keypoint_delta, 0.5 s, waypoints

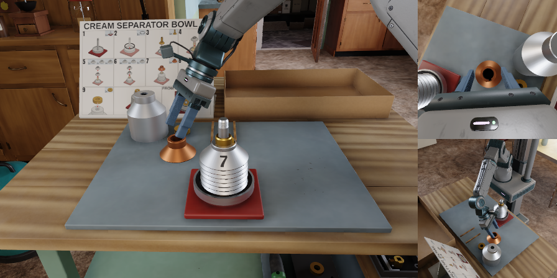R -84 309 603, -45 87 -21, -42 1 91, 62. Base. Camera 393, -1 50 87, 100 3 0

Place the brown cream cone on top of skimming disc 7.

R499531500500499500500499500 B500500500
